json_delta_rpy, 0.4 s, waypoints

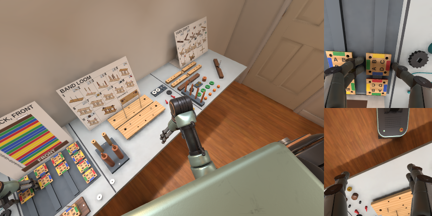R 393 -216 135, 0 0 -100, 0 100 0, 126, tips 0 -75 146, 12 74 147, -12 74 147. L 433 534 18, 0 0 -100, -38 92 0, 63, tips 0 41 146, 12 -40 147, -12 -39 146. Base. Camera 122 -27 787, 56 -23 -80, -38 -92 0

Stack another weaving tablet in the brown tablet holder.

{"right": {"position": {"x": -0.2, "y": -0.1, "z": 0.0}}, "left": {"position": {"x": -0.6, "y": -0.5, "z": -0.6}, "rotation": {"roll": 0.1, "pitch": -0.1, "yaw": 0.0}, "grip": 0.43, "thumb": {"thumb_x": 0.0, "thumb_y": -5.2, "thumb_z": 0.0}, "index": {"index_x": 0.0, "index_y": 5.0, "index_z": 0.0}, "middle": {"middle_x": 0.0, "middle_y": 5.0, "middle_z": 0.0}}}
